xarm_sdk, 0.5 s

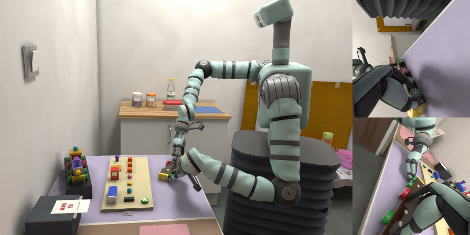R 391 112 38, 0 0 -100, 12 99 0, 58, tips 13 -11 103, 13 82 106, 6 36 62. L 378 242 18, 70 -13 -71, 15 99 -3, 10, tips 14 -23 104, 13 -54 105, 5 -37 57. Base. Camera 145 1145 517, 24 -93 -27, -96 -26 5
right.set_servo_cartesian([391.3, 111.6, 38.2, 179.8, 0.1, 172.9])
right.set_gripper_position(608)
right.move_thumb(12.6, -11.0, 103.0)
right.move_index(12.8, 82.2, 105.5)
right.move_middle(5.6, 36.2, 62.1)
left.set_servo_cartesian([378.5, 242.5, 18.2, -177.5, 45.0, 173.4])
left.set_gripper_position(103)
left.move_thumb(14.1, -22.9, 104.3)
left.move_index(13.0, -53.9, 105.4)
left.move_middle(5.3, -36.6, 57.2)
base.move(0.0, 0.0, 0.0)

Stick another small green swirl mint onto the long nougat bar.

right.set_servo_cartesian([390.6, 109.9, 31.8, 181.3, 0.0, 172.8])
right.set_gripper_position(566)
right.move_thumb(12.6, -11.2, 103.3)
right.move_index(13.9, 75.1, 106.6)
right.move_middle(5.6, 37.0, 61.4)
left.set_servo_cartesian([377.5, 243.1, 17.4, -177.4, 45.0, 173.5])
left.set_gripper_position(145)
left.move_thumb(14.0, -20.6, 104.7)
left.move_index(13.0, -56.8, 105.5)
left.move_middle(5.4, -36.4, 56.4)
base.move(0.1, -0.1, 0.0)
